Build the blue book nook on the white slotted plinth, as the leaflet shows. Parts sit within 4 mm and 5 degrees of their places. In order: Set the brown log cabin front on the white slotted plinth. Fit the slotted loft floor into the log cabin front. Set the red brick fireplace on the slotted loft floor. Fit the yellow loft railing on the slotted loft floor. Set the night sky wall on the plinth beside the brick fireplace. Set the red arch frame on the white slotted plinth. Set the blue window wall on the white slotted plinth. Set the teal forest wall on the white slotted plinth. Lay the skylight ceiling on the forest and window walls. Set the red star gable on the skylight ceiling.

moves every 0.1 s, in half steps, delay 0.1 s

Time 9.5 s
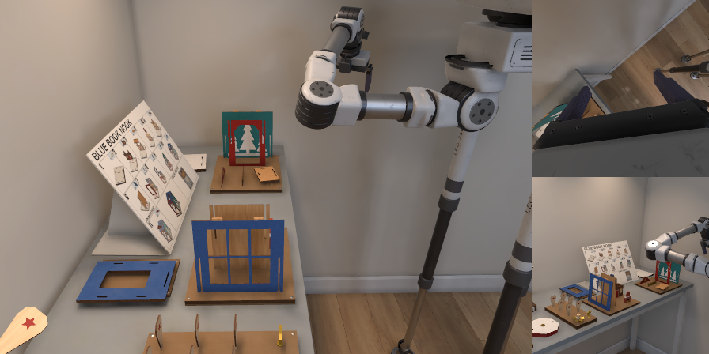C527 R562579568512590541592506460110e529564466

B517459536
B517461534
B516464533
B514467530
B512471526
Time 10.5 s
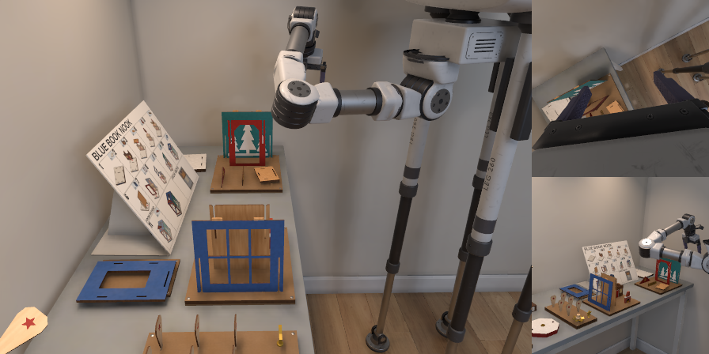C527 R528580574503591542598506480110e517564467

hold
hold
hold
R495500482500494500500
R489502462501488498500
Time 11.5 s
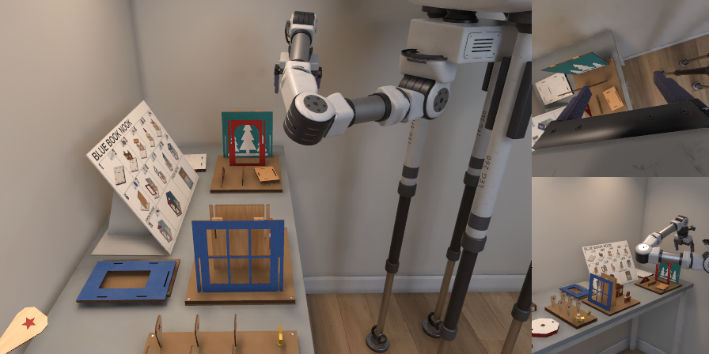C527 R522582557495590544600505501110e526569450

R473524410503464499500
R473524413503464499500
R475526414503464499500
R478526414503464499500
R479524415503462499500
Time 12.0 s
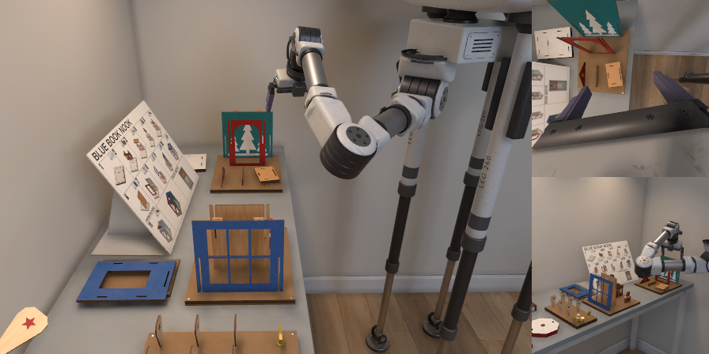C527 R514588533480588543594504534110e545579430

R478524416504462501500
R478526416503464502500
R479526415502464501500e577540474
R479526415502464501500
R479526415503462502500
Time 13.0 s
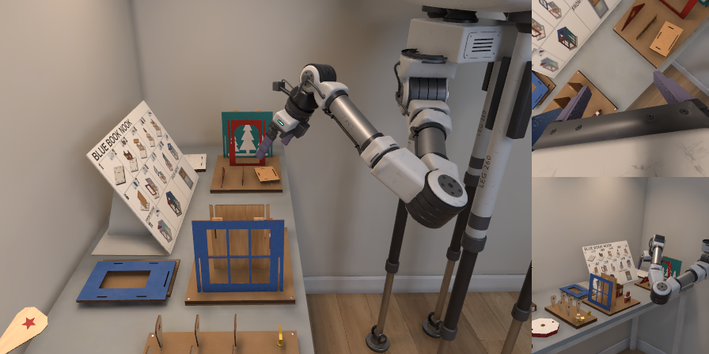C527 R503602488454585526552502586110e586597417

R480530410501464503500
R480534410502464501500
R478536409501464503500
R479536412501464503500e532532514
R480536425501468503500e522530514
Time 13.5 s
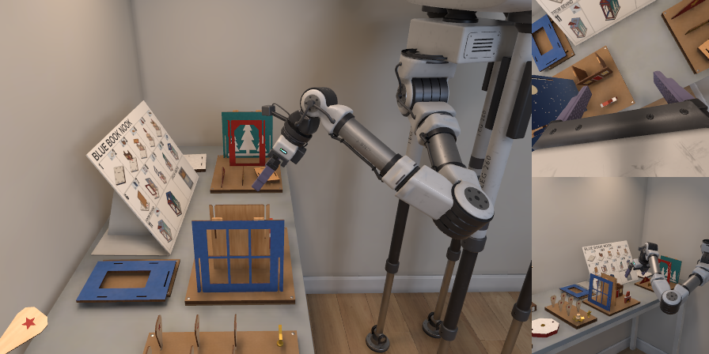C527 R498611464446583511520501598110e600604418

R480536439501472503500
R480530461501478503500
R484522477501484503500
R491514492
hold
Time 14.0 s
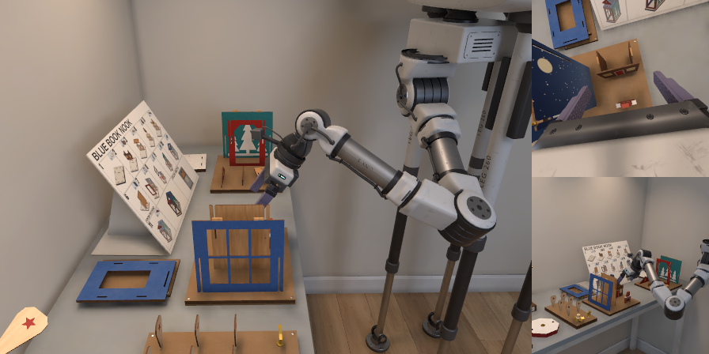C527 R493619450443582499497500600110e603610421

hold
hold
R487516498498498499500
R473534497
R466546497
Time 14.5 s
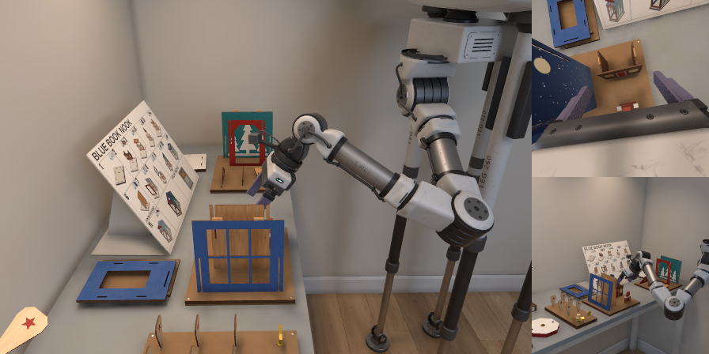C527 R491622449443582497496500600110e602611422

R466546497
R471540498
R475534498
R481528500
R486522500
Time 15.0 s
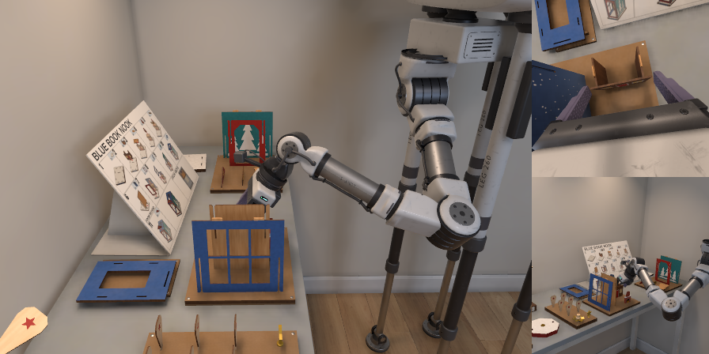C527 R483633448443582497496500600110e598615424

R491512499
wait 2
R502500501500500500460
R502500501500500500460
R500500500500500500460
hold
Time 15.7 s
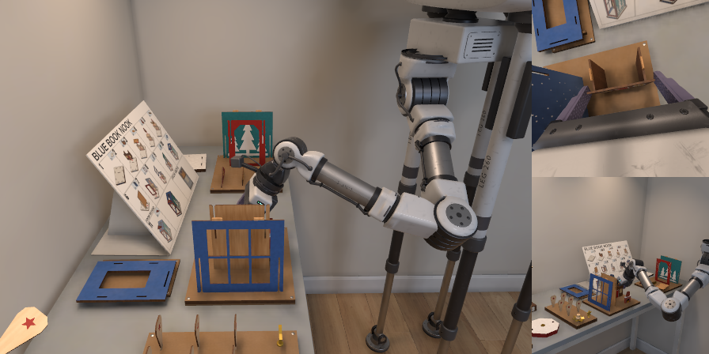C527 R481635448443582497495500600110e597616424

hold
R500500500500500500460
R500498500500500500490
R500484500500500500490
R501468503500500500490
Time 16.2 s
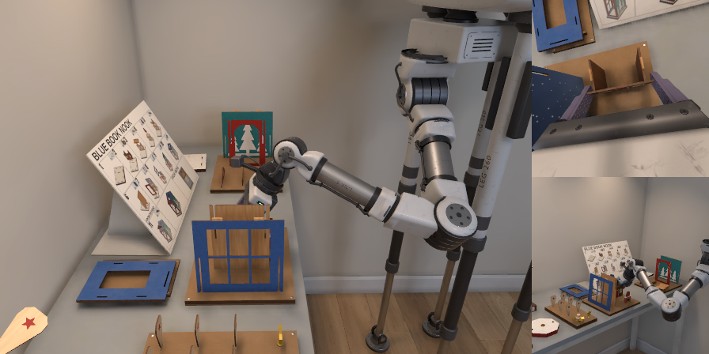C527 R481635448443582497495500600100e597616424

R501452513
R504444531
R505442558
R505448580500498500500
R503456595
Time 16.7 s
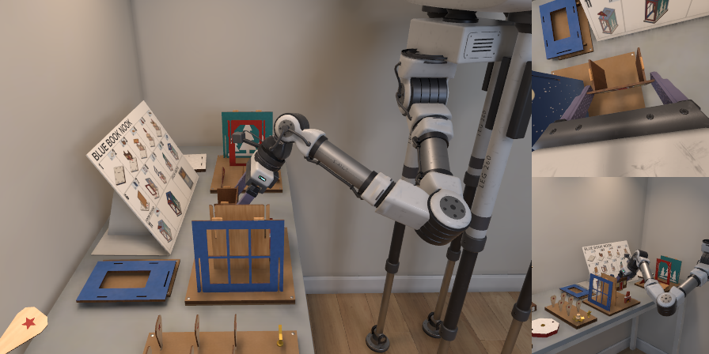C527 R482621457443582497495500600100e591610422

R500460603500498500500
R496466605
R492470604500498500500
R487472604
R484474604500498500500e397458530
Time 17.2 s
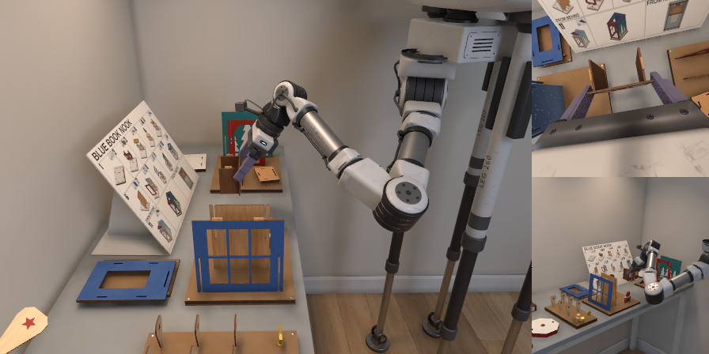C527 R481612484443582496493500600100e570604424

R477478605e398438531
R473480604499498502500e400420535
R467482602e403430549
R463484600500498500500
R455486598e414454573
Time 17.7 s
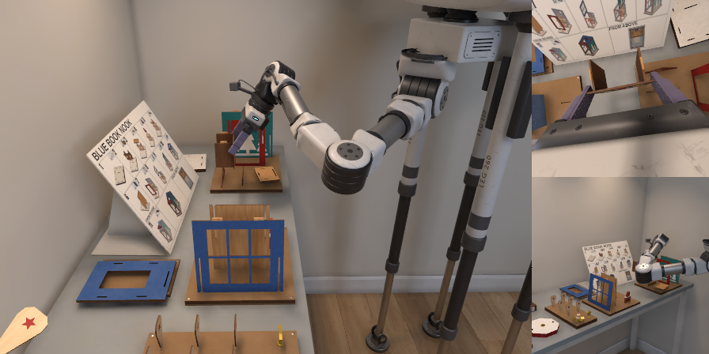C527 R474606512443582494491501600100e543588434

R449488596e423442574
R444492593501498503500e431454579
R439496589
R434502586500498500500
R428506582
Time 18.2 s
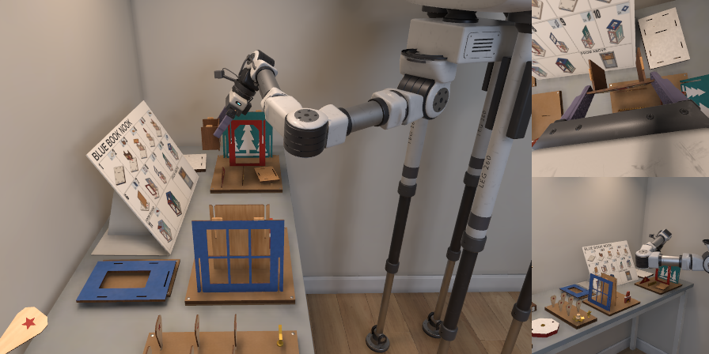C527 R460604537443582494489500599100e523577455

R422512576
R419516569501500503500
R415522564501498503500
R412528557
R410538551
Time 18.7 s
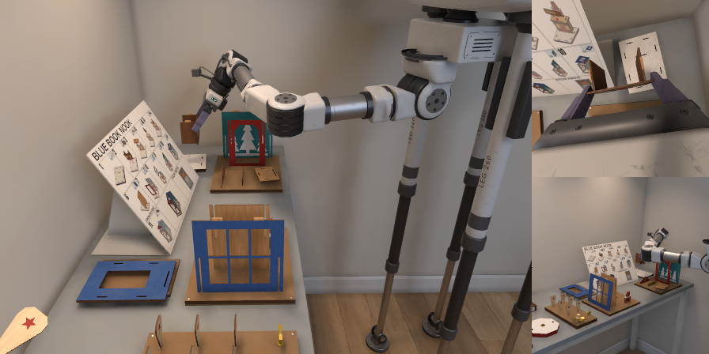C527 R439608557443582493488500599100e513575478

R409544544
R413554534499498502500
R421562525
R440566516
R457562508
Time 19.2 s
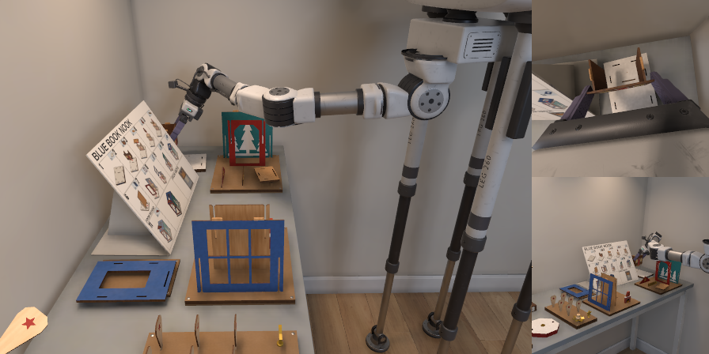C527 R418621567443582492486501599100e510577502

R476552501
R488540497500500500500
R495522497
hold
hold
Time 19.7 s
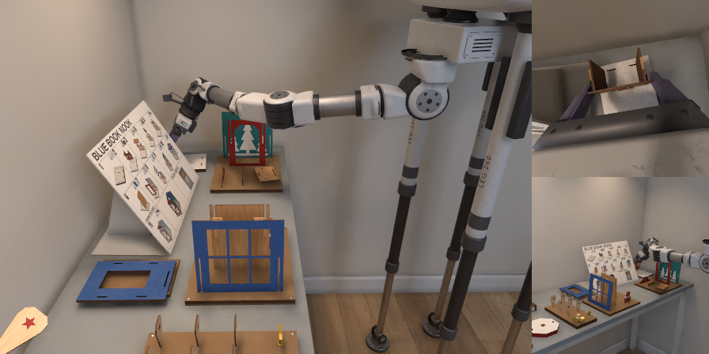C527 R413631568443582492486500599100e511581509

hold
R501504503
R500506507
R500508507
R501506503
R501508498
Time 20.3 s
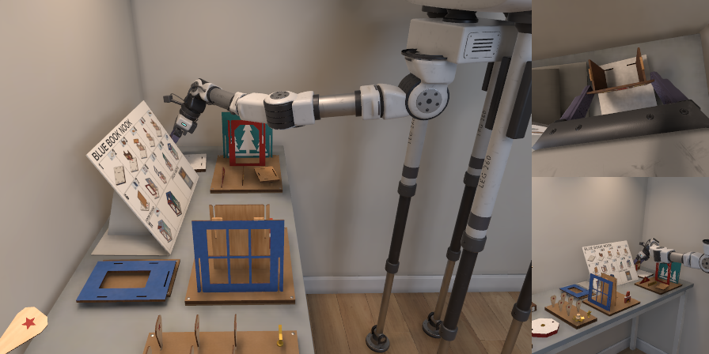C527 R413632569443582492486500599100e511582510

R501510498
R500514500
R500514500
hold
hold
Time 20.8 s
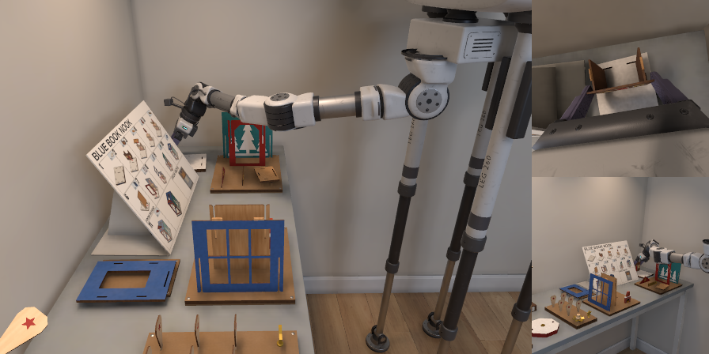C527 R413635569443582492486500599100e511583511

R498502499500500500510
hold
hold
R500502500
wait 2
R502496501
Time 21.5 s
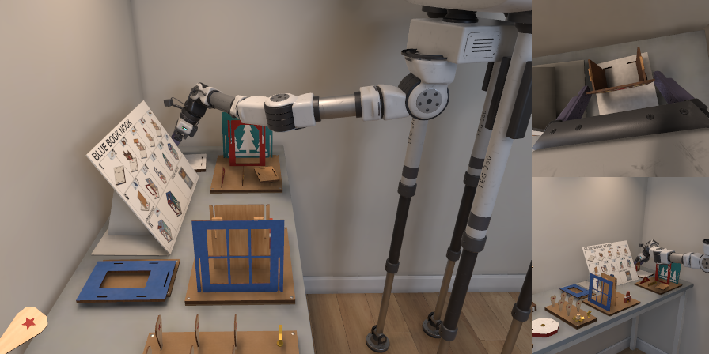C527 R413635569443582492486500599110e511583510

R507480500
R516460501
R531436501
R546424499500498500500
R565422492
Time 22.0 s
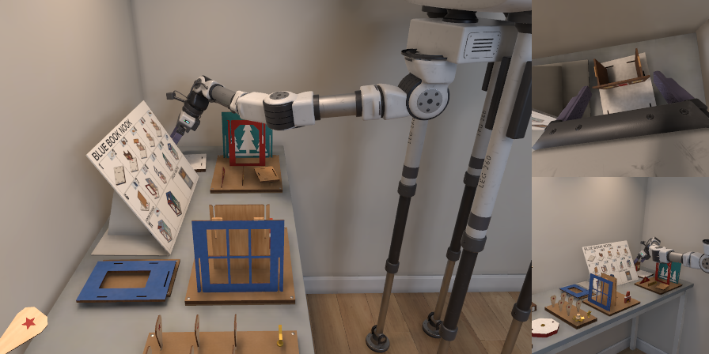C527 R417627569443582492486500599110e510580506

R579428485500498500500
R592440479
R598450478499496497500
R604462477499496497500
R608472477501496498500e508506451
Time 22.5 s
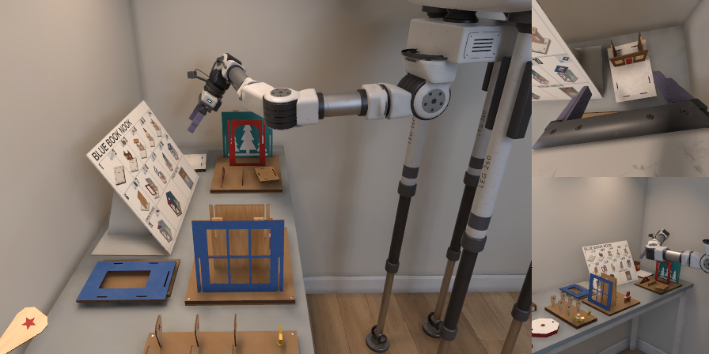C527 R438610565443581491484500599110e510574490

R610480478e510506452
R611486480500496500500e508474458
R613494481498496499500
R614500483499496497500
R614510483499496497500
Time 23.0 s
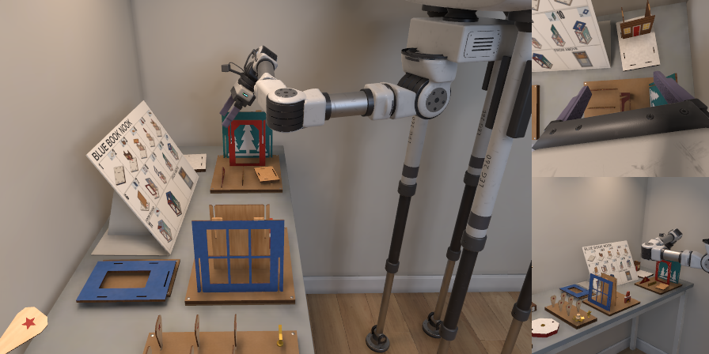C527 R467604560442581490482500598110e513571477

R612516482499496497500
R612526482499496497500e505404484
R606534481499496497500e516308498
R597546472498494499500e514368504
R585562469e506480502
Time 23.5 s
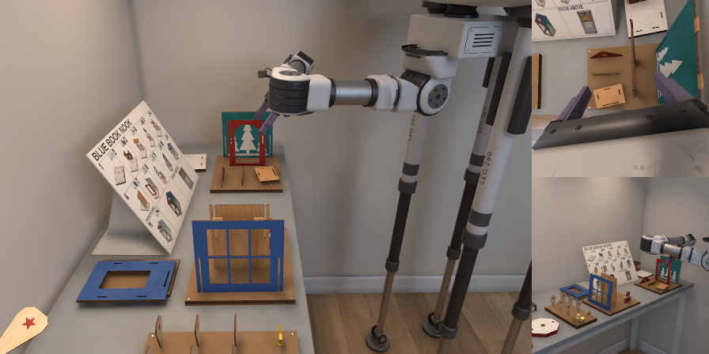C527 R495609555443581488479500598110e515554473

R556570462502496497500
R530574458
R507574459
R489568466498498499500
R479554477
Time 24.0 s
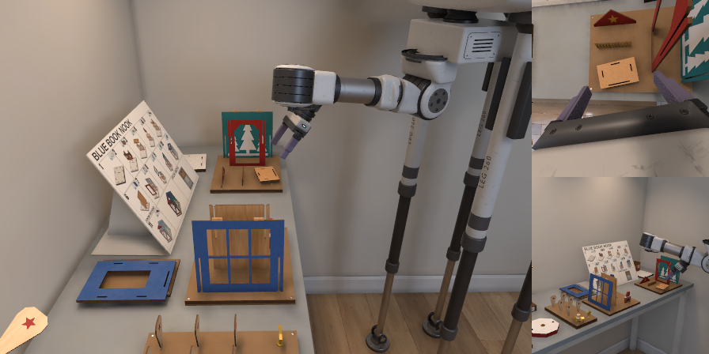C527 R508627546444582487476499597110e516556469

R482538488
R489520495
hold
hold
hold
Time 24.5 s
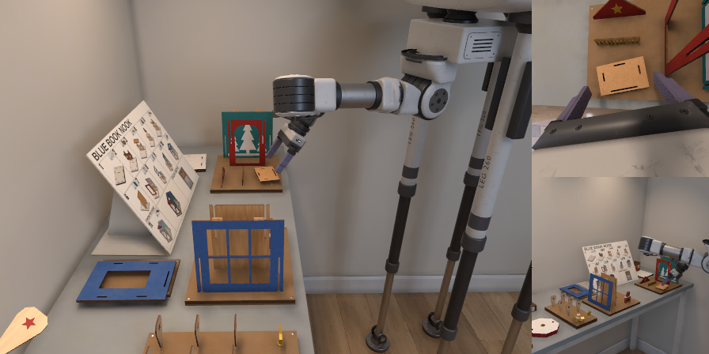C527 R504636542444582486475500597110e517560467

R489516498
R479532496503502499500
R474536495
R477532495
R482528495
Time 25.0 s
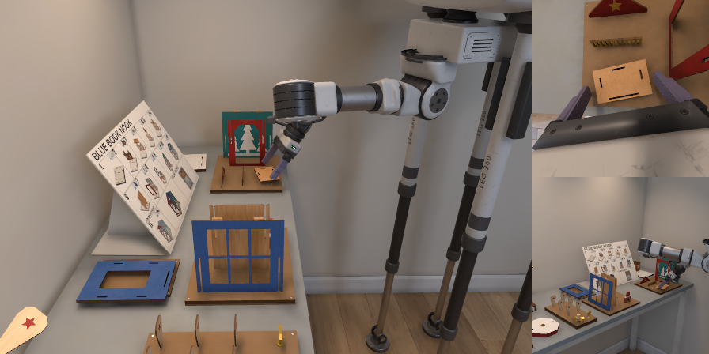C527 R500642541444582487476499597110e517563466

R486522496
R492512497
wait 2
R500500500500500500460
R500500500500500500460
R500500500500500500460
hold
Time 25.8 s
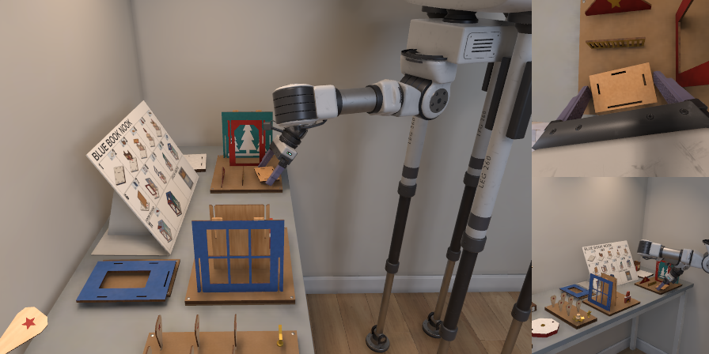C527 R497646541444582487476499597110e517565465

hold
R500500500500500500460
R500496500500500500490
R500482500500500500490
R500464500500500500490
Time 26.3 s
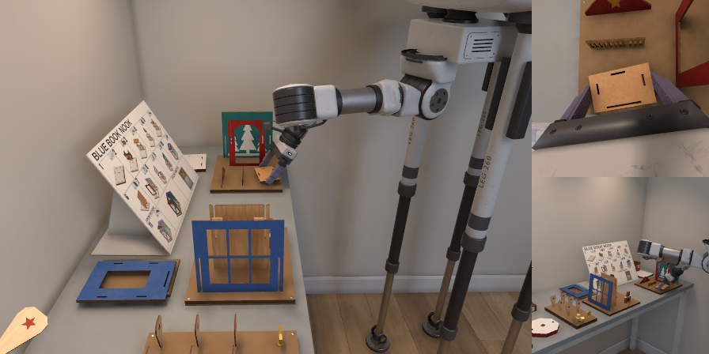C527 R497645541444582487476499597100e517565465

R497442498e508458488
R492426495
R483408489500502500500
R471400486
R456400483500502500500
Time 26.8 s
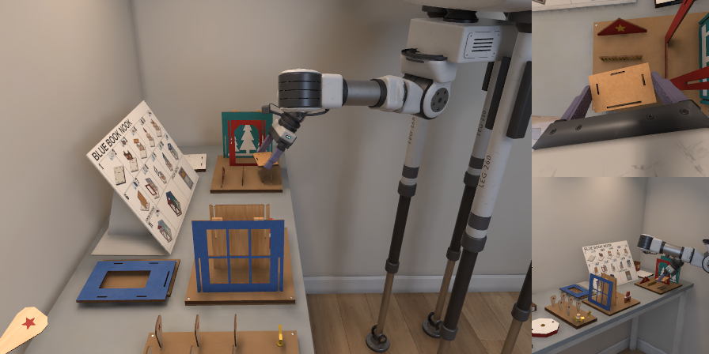C527 R496629540444582487477499597100e520554461

R444406487500502500500
R430416497500504500500
R418428509
R408446524499504502500
R404462538499504502500
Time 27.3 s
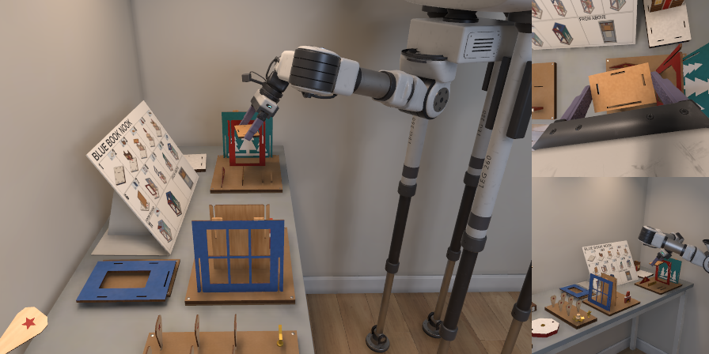C527 R480605538445582489479499598100e526543456

R402480548
R402494555502504501500
R404508559
R406520560499504502500
R408532560499504502500
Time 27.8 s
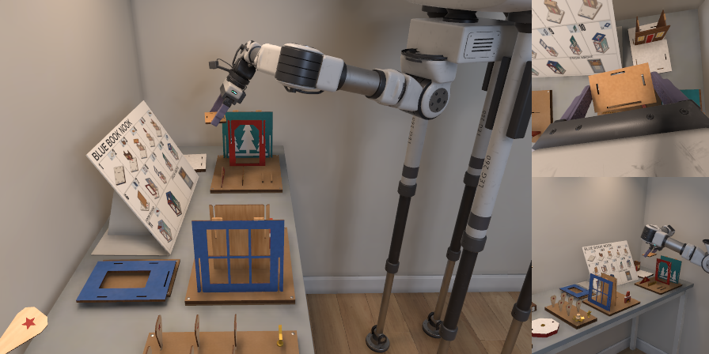C527 R455600550444583491482499598100e518545471

R411540559
R413548556501504503500
R418556552
R429560542
R443558532499502502500
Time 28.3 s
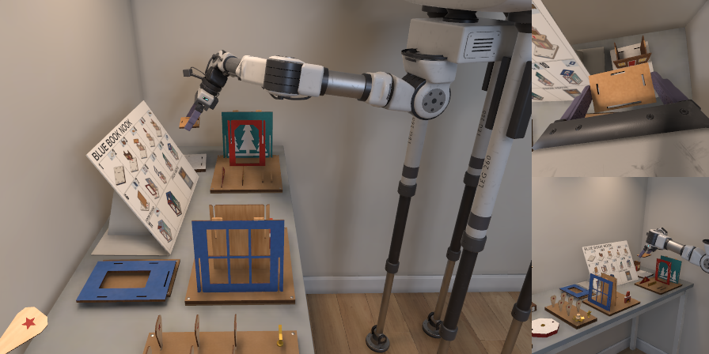C527 R431610565444582492485499599100e511555492

R462552521
R478544512
R491528506
hold
hold
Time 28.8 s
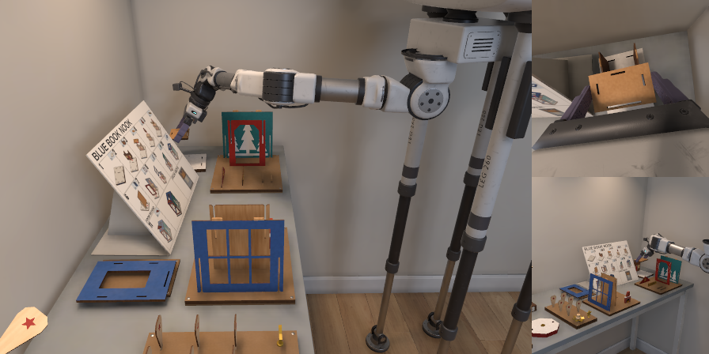C527 R422622570443582492486500599100e510564503

hold
R481502497
R463504495
R456508495
R458508494
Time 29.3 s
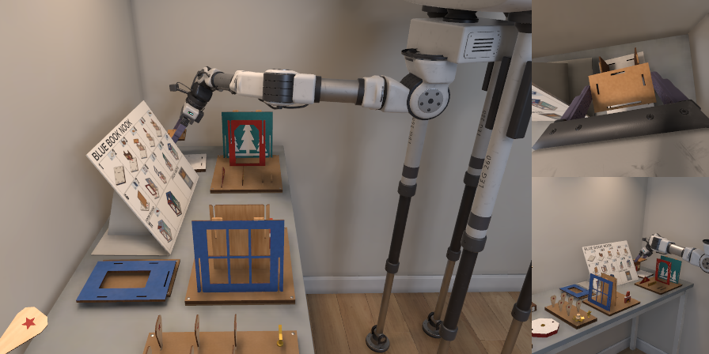C527 R418623570444582492486500599100e510565506

R464508496
R471508498
R478512497
R485512497
R491514499
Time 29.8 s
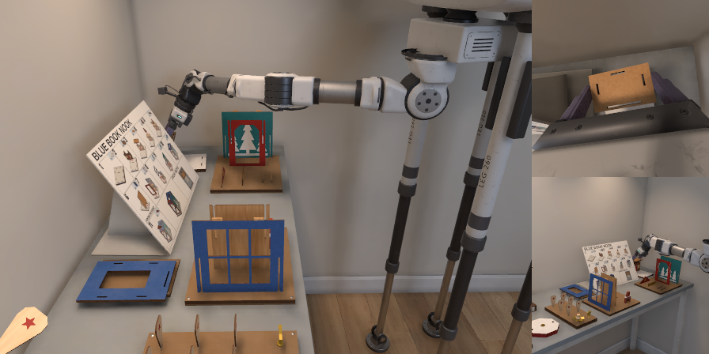C527 R409625569444582492486500599100e510569514

R496514499
R497512501
R500508500
R502508501
R500508500
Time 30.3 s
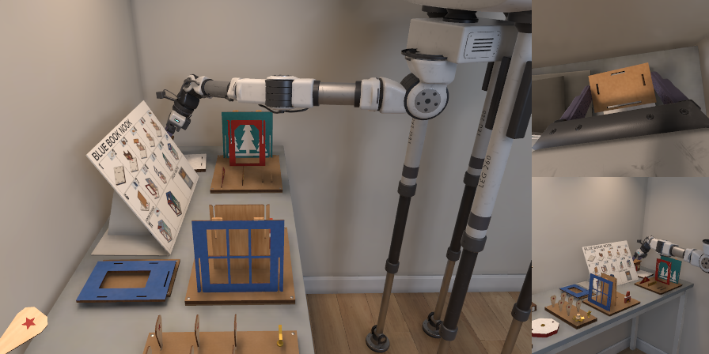C527 R408628568443582492486500599100e511571516

R500508500
hold
R500502500
hold
R500502500500502500510
hold
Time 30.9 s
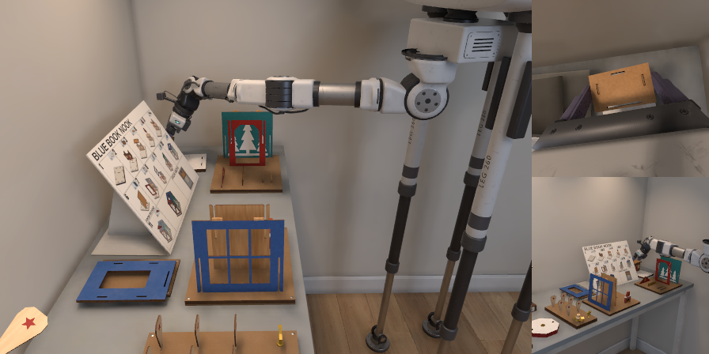C527 R408629568443582492486499599100e511571516

hold
hold
hold
hold
R502496501
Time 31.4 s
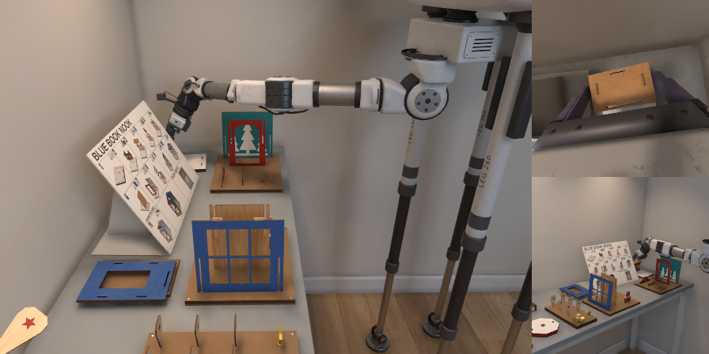C527 R408630568443582493487499599110e511571515

R508480503
R516462501
R534442496
R549434487500498500462
R565436473
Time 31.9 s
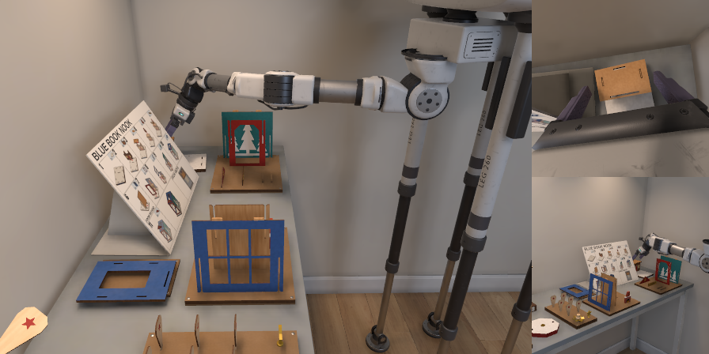C527 R413621568443582493487499599110e510566510

R575444458
R578454443498502499500
R575462432
R571470424500502500500
R568474418
